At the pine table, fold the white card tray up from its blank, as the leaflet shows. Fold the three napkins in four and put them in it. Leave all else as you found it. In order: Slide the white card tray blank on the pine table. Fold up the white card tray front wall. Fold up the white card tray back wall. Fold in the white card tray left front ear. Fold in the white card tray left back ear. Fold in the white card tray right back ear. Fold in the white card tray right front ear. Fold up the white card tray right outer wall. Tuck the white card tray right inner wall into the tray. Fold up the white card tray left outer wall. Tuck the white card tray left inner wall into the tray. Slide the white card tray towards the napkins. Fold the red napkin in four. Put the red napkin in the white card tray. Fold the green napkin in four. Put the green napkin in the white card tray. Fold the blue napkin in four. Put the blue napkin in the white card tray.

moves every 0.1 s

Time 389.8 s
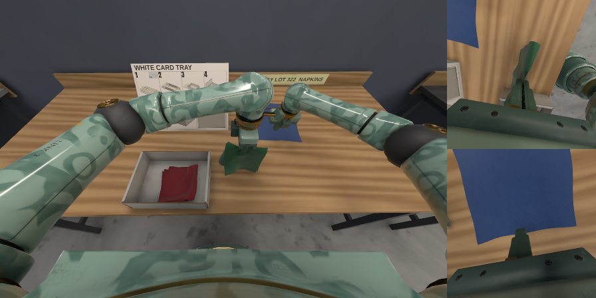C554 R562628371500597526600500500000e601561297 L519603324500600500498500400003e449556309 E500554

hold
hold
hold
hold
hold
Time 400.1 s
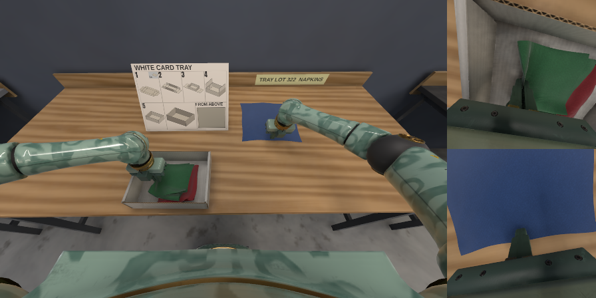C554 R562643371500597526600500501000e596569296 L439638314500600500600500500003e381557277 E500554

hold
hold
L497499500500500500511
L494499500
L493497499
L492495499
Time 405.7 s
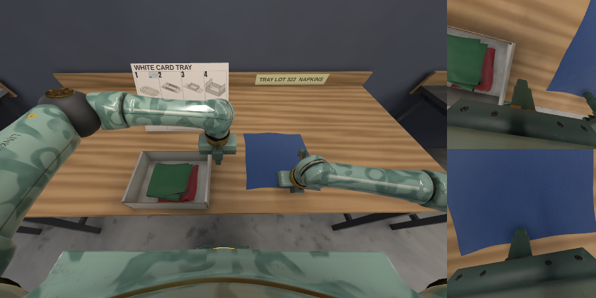C554 R562643309499596526600500500000e626566269 L500617321500600500600500501000e429550309 E500554

R501502473 L525504506
R501502474 L524504505
R500502475 L522503504
R500502477 L520503504
R500502486 L512501503
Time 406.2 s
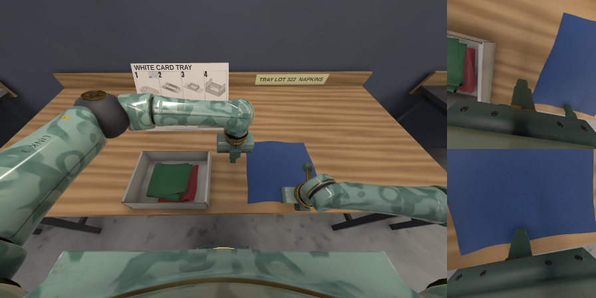C554 R562643296499597526600501500000e629567263 L513619324500600499600500501000e443552310 E500554

L504500501
R500502498
hold
R500501499 L501500499
R500495499 L509505500
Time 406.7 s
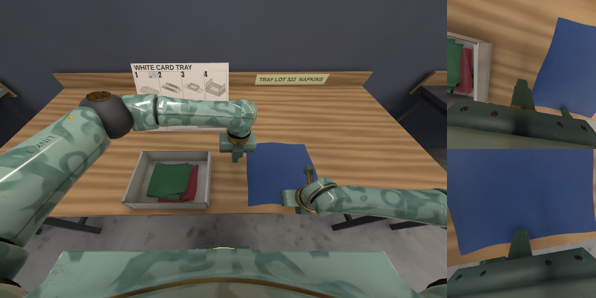C554 R562643295499597526600500500000e629567262 L514619324500600500600500501000e444553310 E500554

R501488500 L518511502
R503484502 L523514502
R504484502499500499508 L525515502
R507485504497500499500 L525515503
R509486506495500500505 L524517502
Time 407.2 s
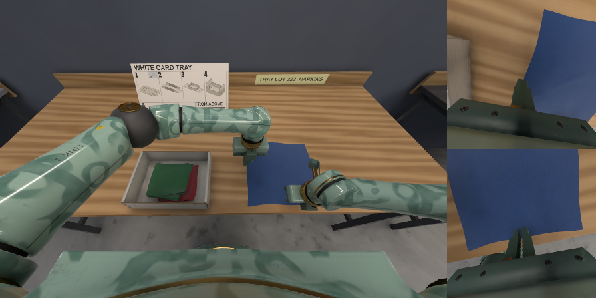C554 R564635296500597524600500500006e631562262 L526627325500600499600500501000e457558307 E500554

R511486507495500500500 L520520502
R510487506495500500504 L513522501
R510488506495500500500 L507524500
R509489506496500500500 L503523500
R505493503 L501516500
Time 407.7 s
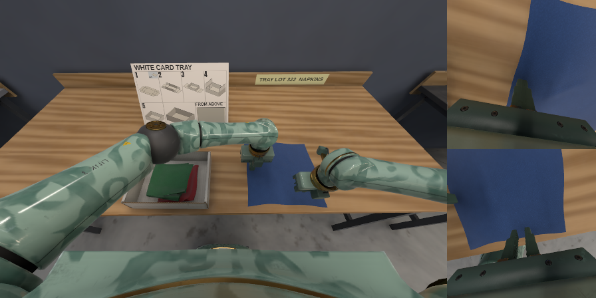C554 R569629299500599515600500500015e634556261 L533638326500600499600500501000e467565301 E500554

L500509500
L499505499
hold
L500501500
R500500500
hold
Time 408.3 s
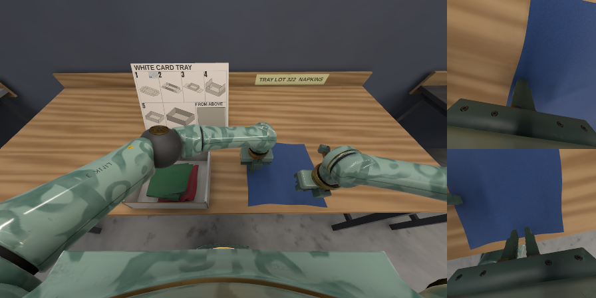C554 R570628300500599514600500500015e634556261 L533642326500600500600500501000e468567301 E500554

hold
hold
R499499515499500500505 L492501500
R499498530497500500510e492500519 L485501499
R498497537497500500500e489499523 L481501500
R497497538497500500505 L480501500500500500500
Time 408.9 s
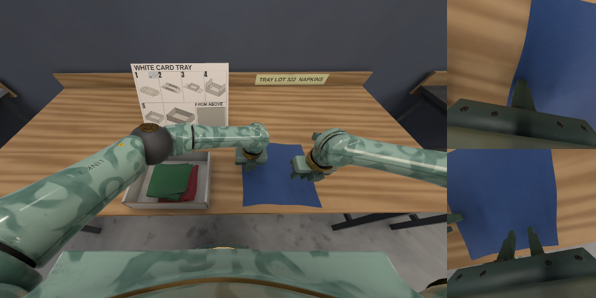C554 R569627312500599510600500500030e631556268 L527642326500600500600500500000e462567302 E500554

R495498538497500500500 L479501500
R492498539497500501504 L479501500
R487498539498500500500 L478501500
R483499538498500500505 L477501500
R479499537498500500500 L477501499
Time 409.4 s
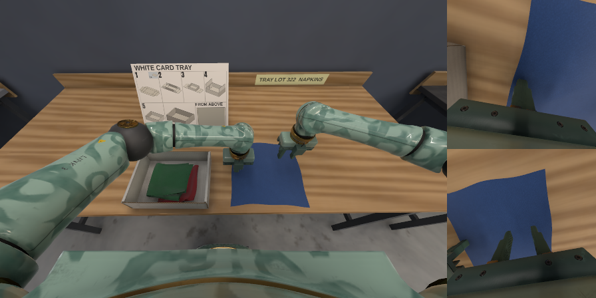C554 R564627332500600505600500500039e619559283 L517642326501600500600499500000e450567305 E500554

R477499535498500500503 L478501499
R477499533499500500500 L479501500
R478500532499500500504 L480501500
R479500531498500500500 L481501500
R481500527 L483501500
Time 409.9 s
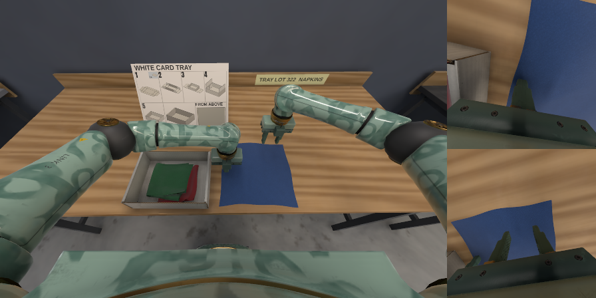C554 R550627352500600500600500500046e601560298 L505642326500600500600500500000e439566305 E500554

R488500515500500500500 L489501499
R497500505 L495501499
hold
hold
R494502500500501500500 L502490497
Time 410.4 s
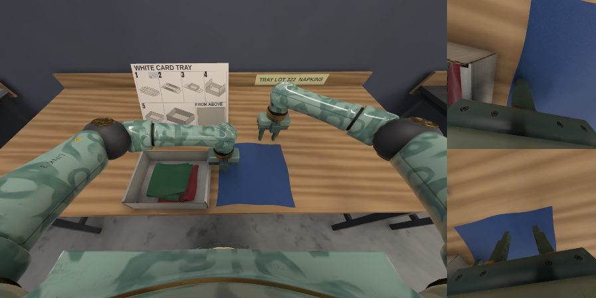C554 R548627355500600500600500500046e596560300 L503641326500600500600500500000e437566305 E500554

R489505501 L505479494500500500510
R487506501500501499500 L511480488500500500509
R487506500 L517488482500501500509
R487506501 L522494477
R486507502500501500500 L524496475500501500515
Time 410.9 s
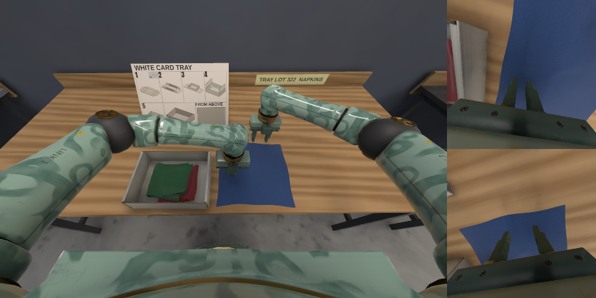C554 R541630356501600500600499499046e589562302 L512634317500600500600500499028e441562307 E500554

R485508501 L525498473
R486508500500501499500 L526498472500501500510
R489509501 L527498472
R491510501501501500500 L526498473500501500508
R494511500 L523501475
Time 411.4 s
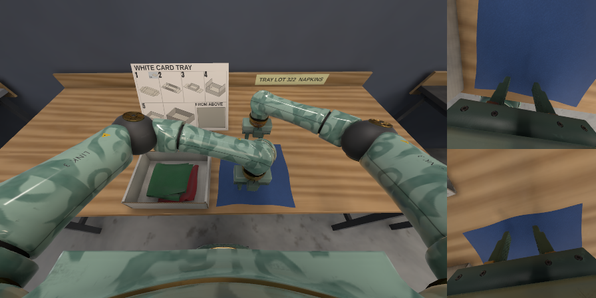C554 R535636356502600500600498497046e582565304 L526634302500600501600500497046e454562306 E500554

R496512500 L520505479
R498513500 L515513484
R499513500 L511519488
R499510500 L506516493
R500507500 L501510497500501500500
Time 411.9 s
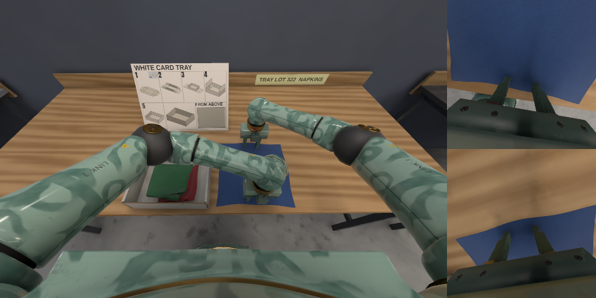C554 R534642357502600500600498497046e579568303 L532641295500600500600500497046e463567302 E500554

R500505499 L499506500
R500503499 L500504500
R500502499
hold
hold
R500502500499500499497 L499502500500500500497
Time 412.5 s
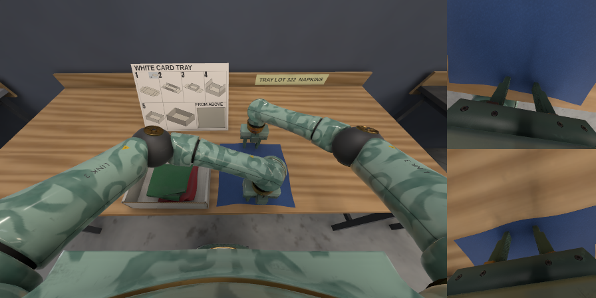C554 R534643357502600500600498497046e579569303 L533642296500600500600500497046e463568302 E500554

hold
R501502500500500500497 L499502500500500501497
hold
R501502499
hold
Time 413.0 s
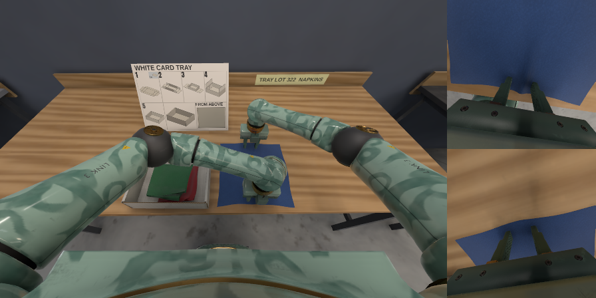C554 R534643357501600500600499497040e578569303 L533642296500600500600500497040e463568302 E500554

R501502500500500499497 L500502500500500500497
R501502499500500499508 L500502500500500500508
R501502499500500500497 L499502500500500501497
hold
hold
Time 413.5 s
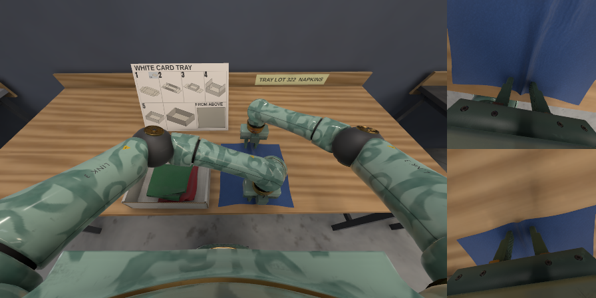C554 R534643357501600501600499497034e579569303 L533642296500600500600500497034e463568302 E500554

R501502500
R501502500499500499497 L499502500500499500497
R501502500499500499508 L499502500500499500508
hold
R501502499500501500497 L499502500500500501497
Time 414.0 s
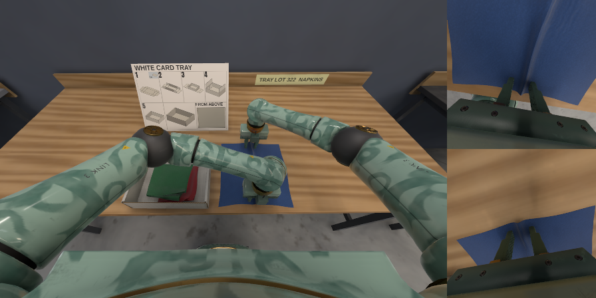C554 R534643357502600500600498497032e578569303 L533642296500600500600500497032e463568302 E500554

hold
hold
hold
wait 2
R501502500500500499503
L499502500500500500503
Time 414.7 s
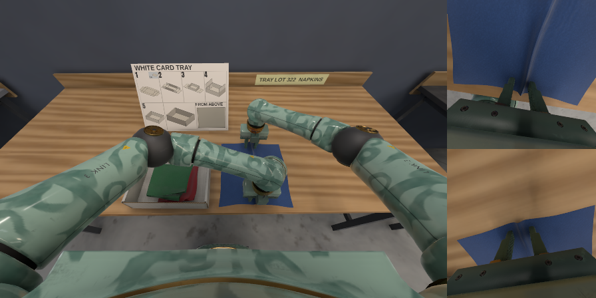C554 R534643357502600500600498497032e578569303 L533642296500600500600500497029e463568302 E500554

hold
R500502500500500500497
L499502500500501501497
hold
hold
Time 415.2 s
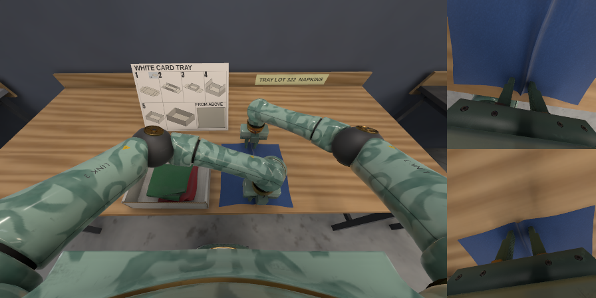C554 R534643357502600501600498497029e578569303 L533642296500600500600500497029e463568302 E500554

R501502500499500500497 L499502500500500500497
R501502500499500500496
R501502499500500499500 L499502500500500501497
R500502499500500499497
hold
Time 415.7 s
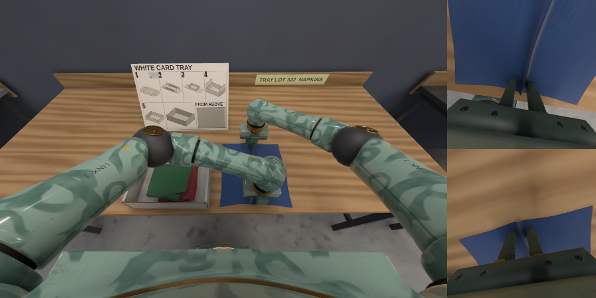C554 R534643357502600500600498497022e578569303 L533642296500600500600500497023e463568302 E500554

R501502500
R501502500500500500497 L499502500500500500497
L499502500500500500508
R501502499500500500497 L499502500500500500497
hold
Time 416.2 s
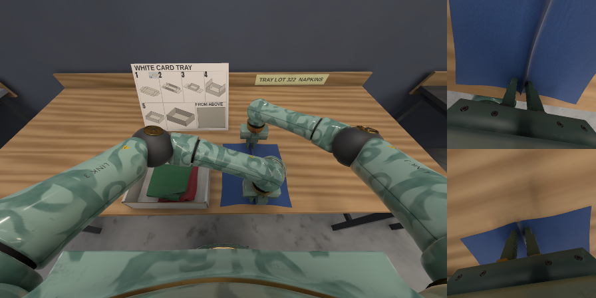C554 R534643357501600500600499497017e579569303 L533642296501600501600499497020e463568302 E500554

hold
L499502500500500501497
hold
hold
R501502500499500499497 L499502500500500500497
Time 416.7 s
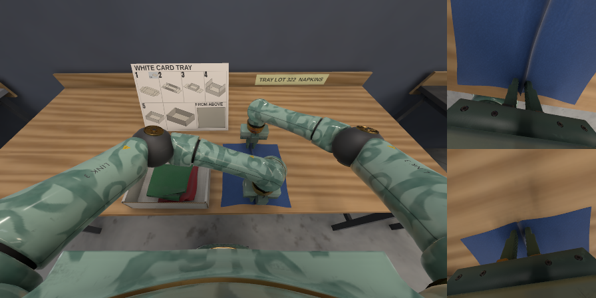C554 R534643357501600501600499497017e579569303 L533642296500600500600500497015e463568302 E500554

R501502500499500499508
L499502500500500500497
R500502499500500500497
hold
R501502500500500500497
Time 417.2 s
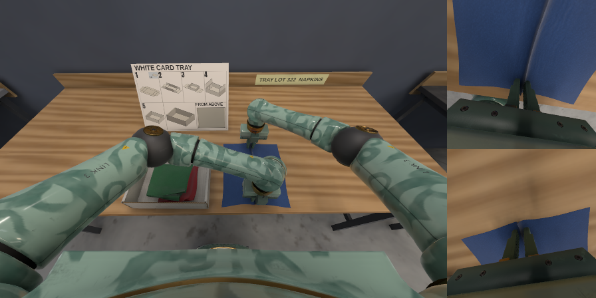C554 R534643357502600500600498497008e578569303 L533642296500600500600500497009e463568302 E500554

hold
hold
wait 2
R501502499500500499497 L500502501500500501497
hold
L499502500500500500497
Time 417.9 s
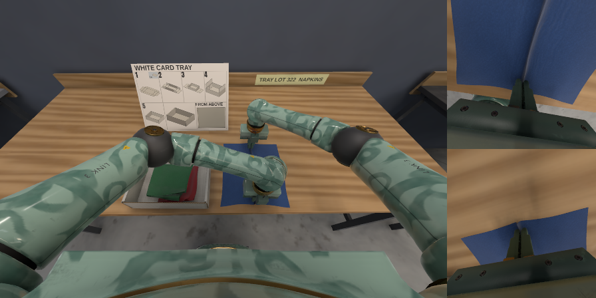C554 R534643357502600500600498497002e578569303 L533642296500600500600500496002e463568302 E500554

hold
R501502500499501500497
L499502500500499501505
R501502500500500500500
R500502500500500500505
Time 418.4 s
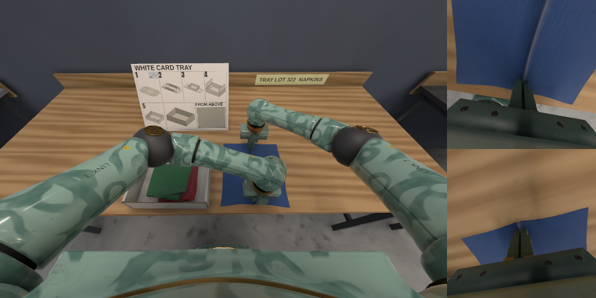C554 R534643357502600500600498497002e578569303 L533642296500600500600500497002e463568302 E500554

hold
hold
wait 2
R503492499 L502492500
R506483499500499500500 L505482500
R507476500 L508477500
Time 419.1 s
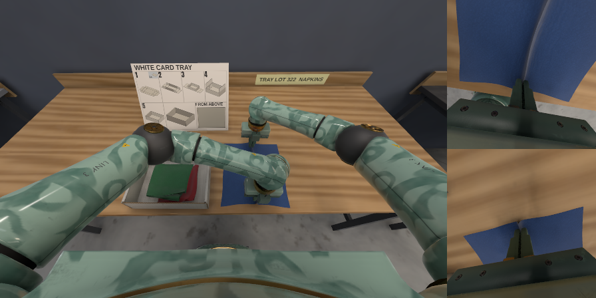C554 R535640356502600500600498497002e581567303 L534638295500600500600500497002e464565302 E500554

R506475499 L508476500
R506474499500499500500 L508474500500499500500
R507474500 L508473500
R507472500500499501500 L509473500
R507472499 L509473500500499500500
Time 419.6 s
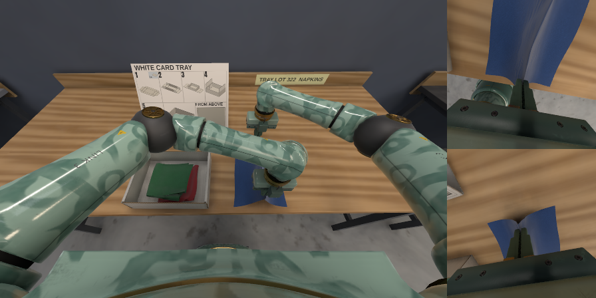C554 R539625357501600501600499499002e588560303 L538624296500600500600500498002e468556304 E500554

R507473499 L508473499
R507473499499499500500 L508473499
R506474499 L508474500499499499500e506487501
R506476500500499500500 L508475500e505488500
R506477500 L507477500e508487499
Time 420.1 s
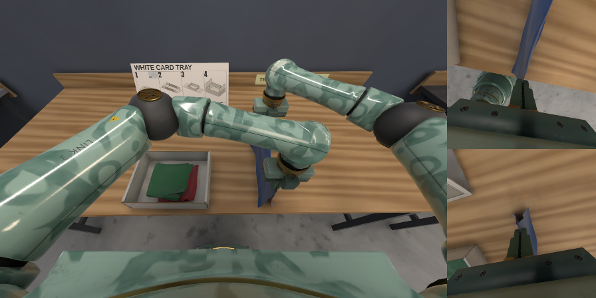C554 R542611356500600500600500500002e593553304 L543609295500600500600500500002e471547305 E500554

R506478499 L507479499
R503487499 L504487499
hold
hold
hold
